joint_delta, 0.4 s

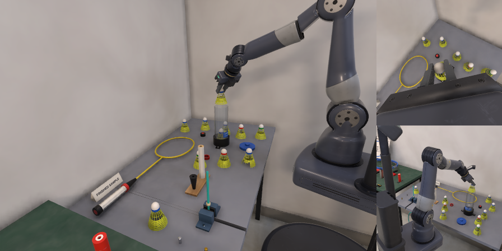R joints -12 19 92 -36 39 -124, 581 27 301, 61 -25 -76, -38 -93 0, 25. Torso joints 468. Base. Camera -30 882 526, 66 -66 -36, -72 -69 -6

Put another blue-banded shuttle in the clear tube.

R498536544430439588494 B500500500
